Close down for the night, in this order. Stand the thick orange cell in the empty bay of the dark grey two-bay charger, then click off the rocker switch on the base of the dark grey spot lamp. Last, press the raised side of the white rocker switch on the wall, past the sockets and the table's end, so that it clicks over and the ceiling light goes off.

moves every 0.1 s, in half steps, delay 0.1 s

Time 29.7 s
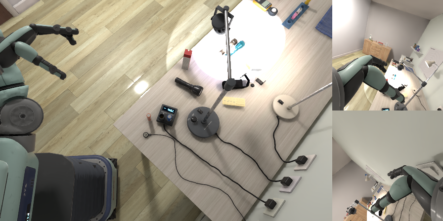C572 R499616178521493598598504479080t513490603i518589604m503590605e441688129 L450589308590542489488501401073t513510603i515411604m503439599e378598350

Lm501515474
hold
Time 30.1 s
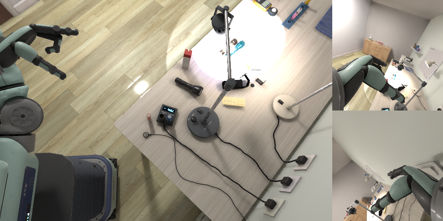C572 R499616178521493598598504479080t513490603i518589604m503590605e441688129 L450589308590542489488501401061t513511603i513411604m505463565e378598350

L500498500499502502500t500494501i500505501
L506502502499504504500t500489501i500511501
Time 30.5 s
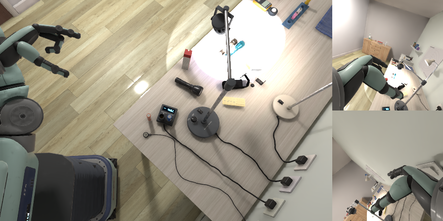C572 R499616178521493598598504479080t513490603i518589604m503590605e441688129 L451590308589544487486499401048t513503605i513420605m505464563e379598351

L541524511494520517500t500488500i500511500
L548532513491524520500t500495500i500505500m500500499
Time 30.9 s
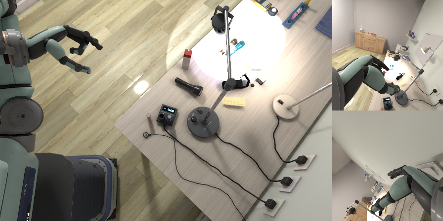C572 R499616178521493598598504479080t513490603i518589604m503590605e441688129 L461597310578555471471491405031t513491605i513431605m505464562e389605357

L546544515491526524500t500489499i500511499m500500499e592574527
L545548512492526523500t499504500i499495500m500500501
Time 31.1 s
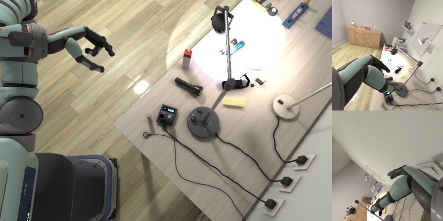C572 R499616178521493598598504479080t513490603i518589604m503590605e441688129 L467602311569561460462484409022t513485604i513437605m505463562e398612361

L540550513492526523500
L536550513492526523500
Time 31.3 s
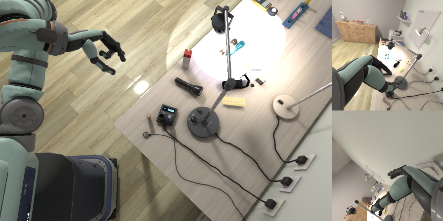C572 R499616178521493598598504479080t513490603i518589604m503590605e441688129 L472608312559565452454477414021t513484604i513438605m505464562e407620363

L533554514492526523500
L531558514492524521500
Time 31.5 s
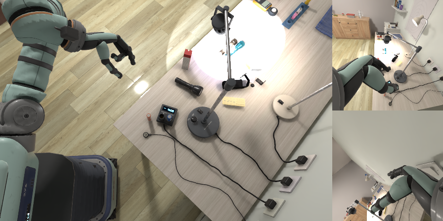C572 R499616178521493598598504479080t513490603i518589604m503590605e441688129 L475614313547568444448470420026t512488604i513434605m505464563e411627363

L529570513497522509500e520578503
L529588515501518496500e515608501
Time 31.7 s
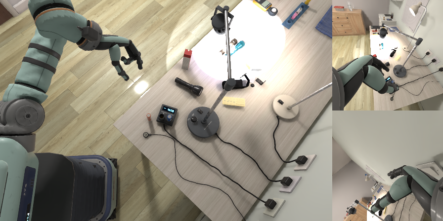C572 R499616178521493598598504479080t513490603i518589604m503590605e441688129 L479621314537569438443464426027t512488604i513434605m505464563e414633364

L522598515503514486500
L513600516504512484500
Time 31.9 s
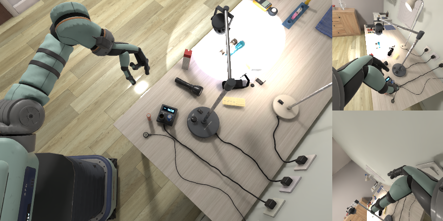C572 R499616178521493598598504479080t513490603i518589604m503590605e441688129 L482632316535568436437466430027t512488604i513434605m505464563e415645364

L505602515505514485500
R496496499 L500602513505514485500
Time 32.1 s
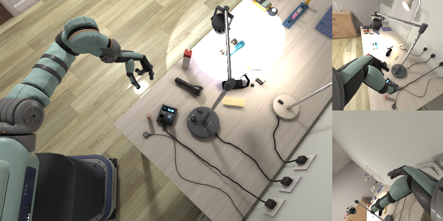C572 R499616178521493598598504479080t513490603i518589604m503590605e441688129 L484644318536567435432471433027t512488604i513434605m505464563e413659363

L495604513505514485500
L489604513505514485500
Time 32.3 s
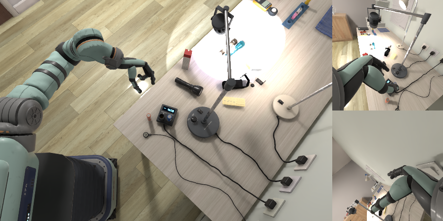C572 R499616178521493598598504479080t513490603i518589604m503590605e441688129 L484656319536566434426477436027t512488604i513434605m505464563e407672361

L483602511505514485500
L481600510504514484500
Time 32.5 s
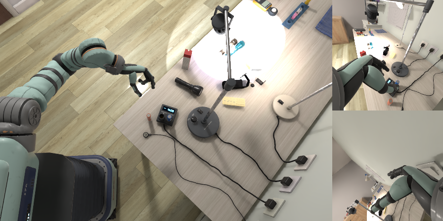C572 R499616178521493598598504479080t513490603i518589604m503590605e441688129 L482671321536565433421484441027t512488604i513434605m505464563e393688353

L477600511504514484500
L474600512505512485500e414548443
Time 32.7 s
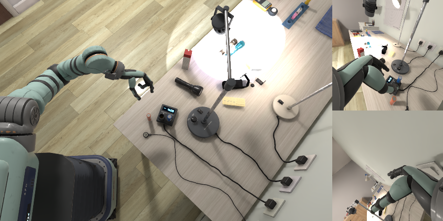C572 R499616178521493598598504479080t513490603i518589604m503590605e441688129 L479682323537564432417490446027t512488604i513434605m505464563e384697346

L475592510505512487500e421522458
L478578509504510489500e438508473
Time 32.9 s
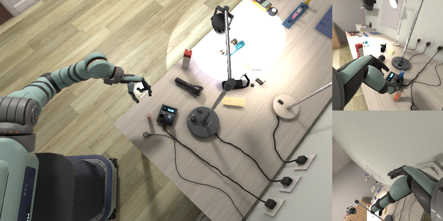C572 R499616178521493598598504479080t513490603i518589604m503590605e441688129 L477691323537563432415494448027t512488604i513434605m505464563e379699343

L483556506503508491500e459502483
L490534505502506494500e477498492
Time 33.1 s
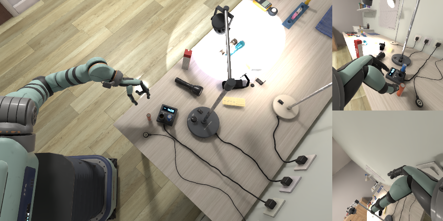C572 R499616178521493598598504479080t513490603i518589604m503590605e441688129 L475700324537562431412499452027t512488604i513434605m505464563e369700339

L495516502e490496498
hold
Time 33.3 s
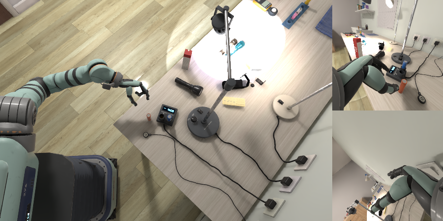C572 R499616178521493598598504479080t513490603i518589604m503590605e441688129 L474702325537562431412500453027t512488604i513434605m505464563e367699338

L498498499500500500500
hold
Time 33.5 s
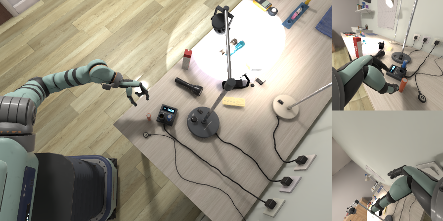C572 R499616178521493598598504479080t513490603i518589604m503590605e441688129 L474703325537562431412500453027t512488604i513434605m505464563e367699338

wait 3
L498494499
hold
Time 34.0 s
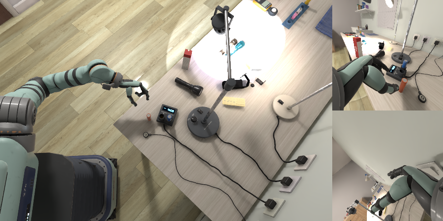C572 R499616178521493598598504479080t513490603i518589604m503590605e441688129 L474702325537562431412500453027t512488604i513434605m505464563e367699338

hold
Lt500499500
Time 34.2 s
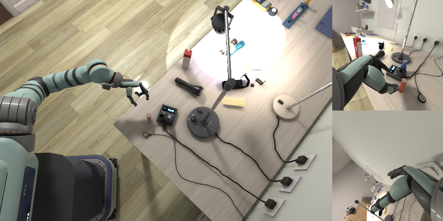C572 R499616178521493598598504479080t513490603i518589604m503590605e441688129 L474702325537562431412500453027t512488604i513434605m505464563e367699339

L499502496i500501500
L504508489t501494500i501505500m500500499
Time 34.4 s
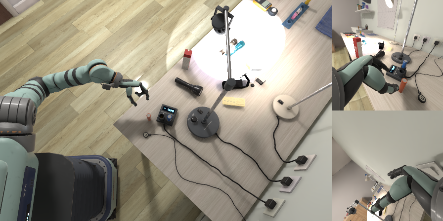C572 R499616178521493598598504479080t513490603i518589604m503590605e441688129 L474702325537562431412500453027t512488604i513434605m505464563e367699339

L509518480t500498500i500502500m501500500e509504499
L513528471t500498500i500502500e508502503
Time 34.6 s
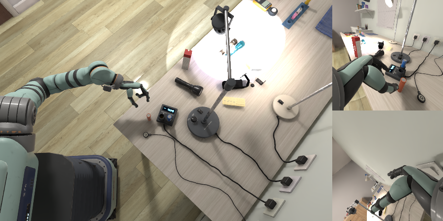C572 R499616178521493598598504479080t513490603i518589604m503590605e441688129 L475704323537562431412500453023t513485604i513436605m505464562e368700338

L514530469t500493499i500507499m500500499
L513528471t500499500i500502500m499500500
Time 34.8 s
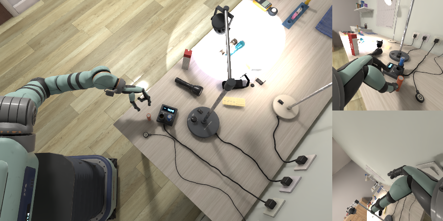C572 R499616178521493598598504479080t513490603i518589604m503590605e441688129 L477709319537562431412500453020t513484604i513438605m506464562e369701337

L512524473t501494499i501506499m500500499
L511520476t500499501i500501501m500500501
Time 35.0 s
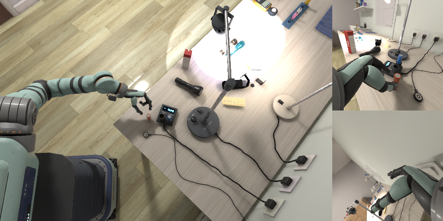C572 R499616178521493598598504479080t513490603i518589604m503590605e441688129 L479711316537562431412500453017t513482604i513440605m505464562e369702336

L508514484t500499500i500501500
L504508489t500495499i500505499m500500499
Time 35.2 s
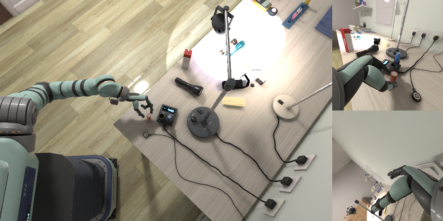C572 R499616178521493598598504479080t513490603i518589604m503590605e441688129 L480714314537562431412500453015t513480604i513442605m505464562e370703335

L503504492t500499500i500501500m500499500
Lt500495499i500505499m500500499
